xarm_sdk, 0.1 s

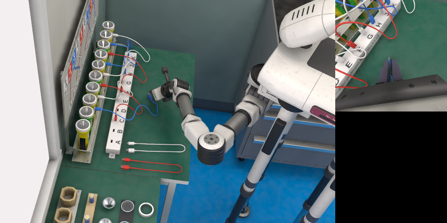R 667 66 823, 61 -24 -75, -37 -93 0, 8. Base. Camera 24 1297 2285, 28 -60 -75, -84 -53 12
arm.set_servo_cartesian([666.8, 66.3, 822.5, 179.9, -41.2, -21.4])
arm.set_gripper_position(61)
base.move(0.0, 0.0, 0.0)

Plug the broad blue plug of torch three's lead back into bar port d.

arm.set_servo_cartesian([672.5, 64.7, 811.4, 180.0, -42.2, -24.5])
arm.set_gripper_position(69)
